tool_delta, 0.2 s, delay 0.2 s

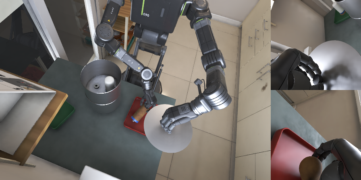R 146 945 400, -34 87 -35, 72 0 -69, 44, tips 15 17 124, 24 77 126, 6 74 125, -10 43 56, -22 42 51. L 204 666 209, -7 95 -29, 100 9 4, 16, tips 14 -31 124, 22 -62 125, 4 -63 125, -12 -59 122, -28 -61 109. Base. Camera 1028, 8 87 48, 100 -9 0

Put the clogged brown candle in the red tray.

R540499522500517500485t501513498i499492499m500496500r500500500l501500501 L499500499500500500485t501486496i499509497m500505498r500500500l500500500 B500500500
